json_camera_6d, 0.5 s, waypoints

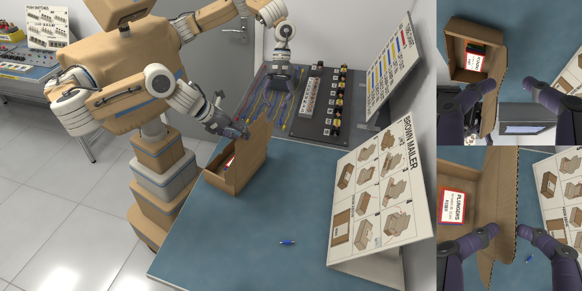R 70 -25 825, 68 41 61, 67 -1 -74, 19, tips 0 -20 145, 0 15 144. L 205 -147 967, -6 96 25, 96 12 -23, 31, tips 0 24 146, 0 -23 147. Base. Camera 1643, -8 -72 -69
{"right": {"position": [0.070, -0.025, 0.825], "rotation": [0.296, -0.911, 0.287, 0.671, -0.015, -0.741], "gripper": 0.019, "thumb": [0.000, -0.020, 0.145], "index": [0.000, 0.015, 0.144]}, "left": {"position": [0.205, -0.147, 0.967], "rotation": [0.255, -0.231, 0.939, 0.965, 0.124, -0.231], "gripper": 0.031, "thumb": [0.000, 0.024, 0.146], "index": [0.000, -0.023, 0.147]}, "base": [0.000, 0.000, 0.000]}

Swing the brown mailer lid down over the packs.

{"right": {"position": [0.070, -0.024, 0.825], "rotation": [0.295, -0.911, 0.288, 0.672, -0.017, -0.740], "gripper": 0.018, "thumb": [0.000, -0.017, 0.146], "index": [0.000, 0.016, 0.146]}, "left": {"position": [0.205, -0.147, 0.967], "rotation": [0.253, -0.233, 0.939, 0.966, 0.122, -0.229], "gripper": 0.032, "thumb": [0.000, 0.024, 0.146], "index": [0.000, -0.024, 0.147]}, "base": [0.000, 0.000, 0.000]}
